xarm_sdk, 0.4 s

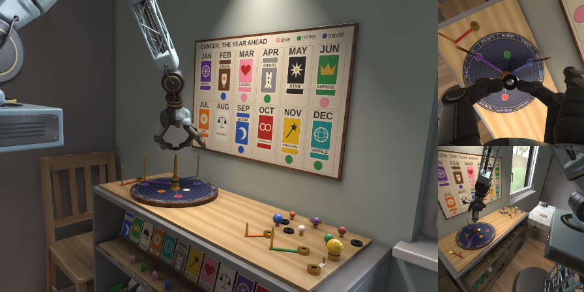R 739 94 1077, 29 21 -93, 78 -62 10, 24, tips 0 -26 158, 30 109 168, 0 21 161, -30 111 168. Camera -181 -782 1301, 80 58 -16, 59 -80 5
arm.set_servo_cartesian([739.2, 94.2, 1076.8, 173.8, -20.1, 53.5])
arm.set_gripper_position(133)
arm.move_thumb(0.0, -26.4, 157.9)
arm.move_index(30.3, 109.3, 168.3)
arm.move_middle(0.0, 20.8, 160.5)
arm.move_ring(-30.3, 111.2, 167.6)

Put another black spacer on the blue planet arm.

arm.set_servo_cartesian([739.9, 93.8, 1053.5, 174.3, -19.9, 53.4])
arm.set_gripper_position(51)
arm.move_thumb(0.0, -24.4, 156.9)
arm.move_index(30.3, 109.1, 168.4)
arm.move_middle(0.0, 17.8, 159.4)
arm.move_ring(-30.3, 110.2, 167.6)
